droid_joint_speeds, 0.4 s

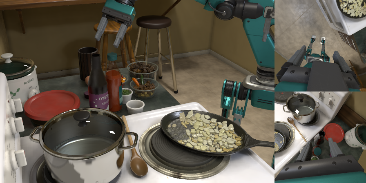R joints -20 117 17 86 -78 49 -1, 540 -520 249, 63 -13 -77, 10 -96 25, 55. L joints 112 14 -79 99 -66 102 -90, 347 -7 262, 0 0 -100, 0 -100 0, 94. Torso joints 228. Camera 1327 -65 544, -81 -36 -47, -41 91 0

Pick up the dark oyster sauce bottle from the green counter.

[-0.14, 0.02, 0.07, -0.19, 0.25, -0.06, 0.47, 0.41, 0.00, 0.00, 0.00, 0.00, 0.00, 0.00, 0.00, 0.00, 0.000]
